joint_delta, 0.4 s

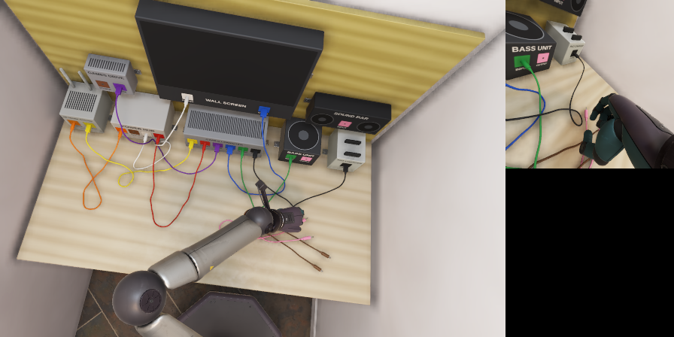R joints -48 60 -68 109 37 28 49, 530 -113 86, 8 -1 -100, 27 -96 3, 10, tips 17 30 106, 17 65 108, 6 44 74, -10 40 66, -21 39 60. Torso joints 620. Base. Camera 313 88 1158, 33 -7 -94, 11 -99 11

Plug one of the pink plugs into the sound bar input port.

R484576444490538596685501t500499500i500500500m500499499r500500499l499500499 B500500500
